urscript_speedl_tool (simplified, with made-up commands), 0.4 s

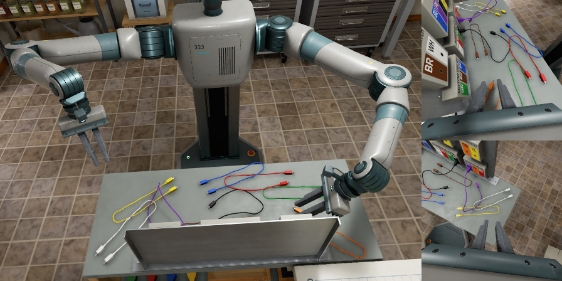R -384 777 587, 12 95 -29, -93 0 -38, 22. L 238 925 474, -56 83 6, 10 -1 100, 32. Base. Camera 1002, -4 77 64, 100 5 0

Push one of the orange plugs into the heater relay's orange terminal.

right: speedl(in_tool([-0.002, -0.002, -0.002, 0.00, 0.00, 0.00]), a=5)
right: rq_move(212)
left: speedl(in_tool([-0.005, -0.007, 0.009, -0.04, 0.01, 0.04]), a=5)
left: rq_move(192)
set_base([0.000, 0.000, 0.000])
